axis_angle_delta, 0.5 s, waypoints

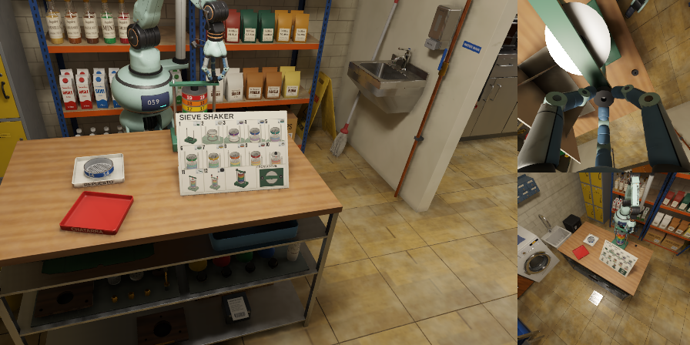R 479 121 314, 0 0 -100, -20 98 0, 26, tips 0 -21 146, 18 11 146, -18 10 146. Base. Camera 1791 -581 879, -66 49 -57, 55 83 8

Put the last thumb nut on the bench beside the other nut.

position: 0.0 0.0 0.3; rotation: 0.01 0.00 1.00 68.1; gripper: 1.1; thumb: 0.0 1.3 -0.6; index: -1.5 -1.0 -0.8; middle: 1.7 -0.9 -0.9
base: 0.0 0.0 0.0
